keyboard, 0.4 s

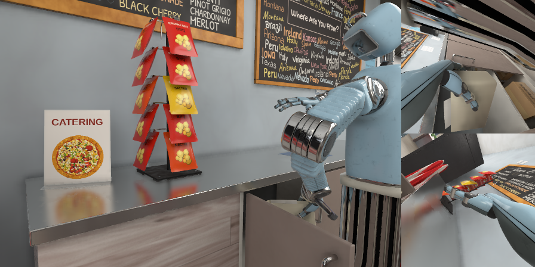R 468 35 1291, -45 85 26, -86 -34 -38, 88, tips 107 87 73, 26 183 112, 6 201 111, -15 184 111, -38 172 84. L 386 396 922, -45 83 34, -66 -6 -75, 76, tips 16 -41 128, 25 -133 128, 6 -135 127, -11 -132 122, -27 -134 106. Camera 1361, 0 9 100, 100 -1 0

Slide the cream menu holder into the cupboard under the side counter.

R> x1 L> f47 w85 k1 q7 j3 x15
